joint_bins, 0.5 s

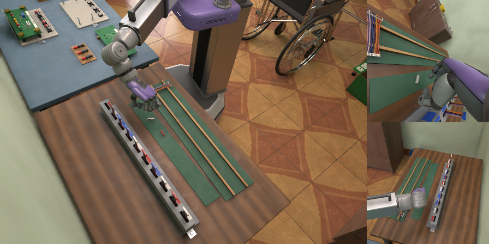R joints -41 85 170 41 -76 -113, 484 542 853, 21 26 -94, -77 63 0, 11, tips 17 27 104, 17 68 106, 7 36 87, -9 31 78, -18 32 70. Torso joints 607. Base. Camera 649 1097 1593, -30 -50 -81, -90 43 7

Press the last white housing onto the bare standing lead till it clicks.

120 125 186 115 67 132 29 128 128 128 128 128 128 128 128 128 128 128 128 128 128 128 128 128 128 128
